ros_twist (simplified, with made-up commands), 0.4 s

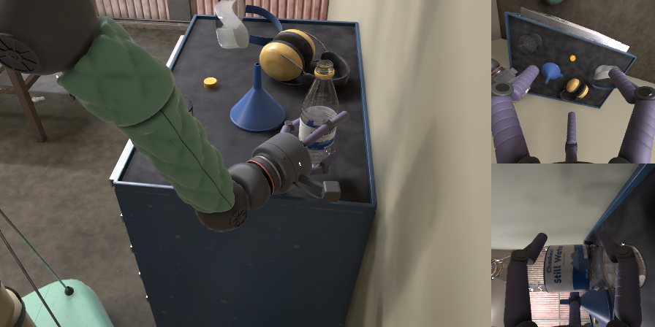R 663 -460 79, 99 11 0, 6 -50 -87, 80. L 566 -80 377, 0 0 -100, 0 100 0, 102. Camera 193 -855 563, 43 59 -68, 80 -60 -1

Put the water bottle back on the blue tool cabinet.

right_twist: {linear: {x: -0.001, y: 0.000, z: -0.001}, angular: {x: 0.00, y: 0.00, z: 0.00}}
right_gripper: {position: 0.102}
left_twist: {linear: {x: 0.000, y: 0.000, z: 0.000}, angular: {x: 0.00, y: 0.00, z: 0.00}}
left_gripper: {position: 0.102}
